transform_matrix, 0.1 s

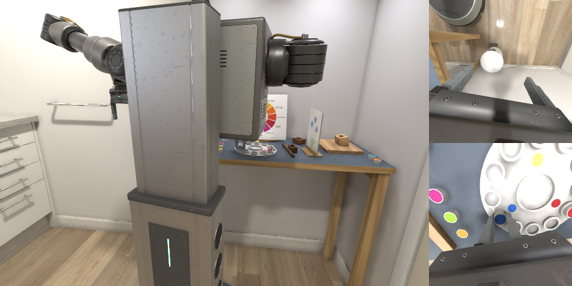R 470 -32 847, 0 0 -100, 18 -98 0, 25. L 344 533 974, 0 0 -100, 0 100 0, 110. Base. Camera -554 -239 1170, 91 30 -28, 32 -95 0
right matrix: 0.983 0.184 -0.002 0.470 0.184 -0.983 0.002 -0.032 -0.002 -0.002 -1.000 0.847; gripper: 0.025
left matrix: -1.000 0.000 0.000 0.344 0.000 1.000 -0.001 0.533 0.000 -0.001 -1.000 0.974; gripper: 0.110
base: 0.000 0.000 0.000

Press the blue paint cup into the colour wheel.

right matrix: 0.983 0.184 -0.004 0.470 0.184 -0.983 0.001 -0.033 -0.003 -0.002 -1.000 0.848; gripper: 0.038
left matrix: -1.000 0.000 0.000 0.343 0.000 1.000 -0.001 0.532 0.000 -0.001 -1.000 0.974
